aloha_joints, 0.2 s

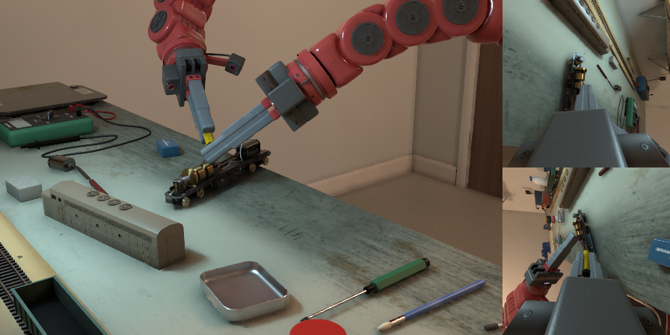R joints 33 23 9 -5 55 -31 -51, 555 -287 906, 29 83 -48, -15 -45 -88, 10. L joints -27 5 -13 18 -36 -12 85, 593 -211 900, 74 -37 -56, 34 -52 78, 0. Torso joints 830. Camera 991 447 1140, -54 -78 -32, -82 58 -3
[-0.478, 0.091, -0.226, 0.321, -0.627, -0.208, 1.488, 0.00, 0.569, 0.395, 0.148, -0.082, 0.960, -0.549, -0.888, 0.12, 0.830]

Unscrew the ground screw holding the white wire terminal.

[-0.474, 0.093, -0.225, 0.316, -0.619, -0.209, 1.488, 0.00, 0.574, 0.391, 0.146, -0.076, 0.968, -0.552, -0.877, 0.01, 0.830]
